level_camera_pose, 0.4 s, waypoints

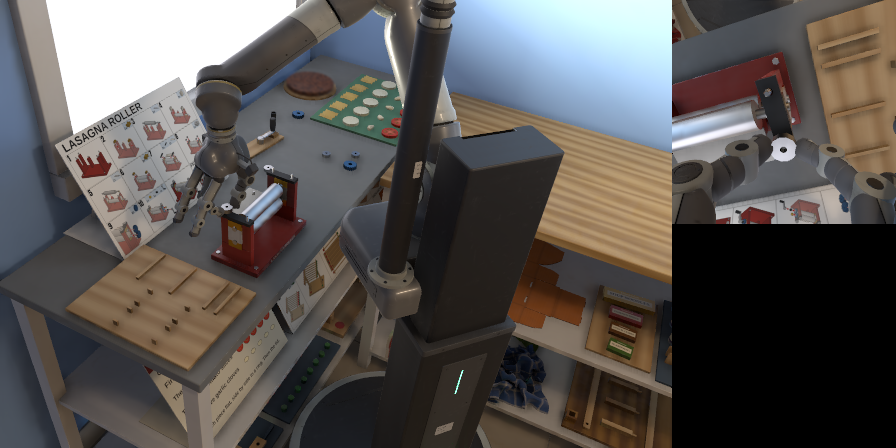R -178 843 1124, 2 100 1, -71 3 -70, 19, tips 0 -23 176, 30 105 171, 0 20 177, -30 105 171. Base. Camera 1870, 5 62 79, 100 -8 0
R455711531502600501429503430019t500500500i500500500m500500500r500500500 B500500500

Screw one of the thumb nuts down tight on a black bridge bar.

R455711531502600500401502511004t500508497i500492504m500488495r500493504
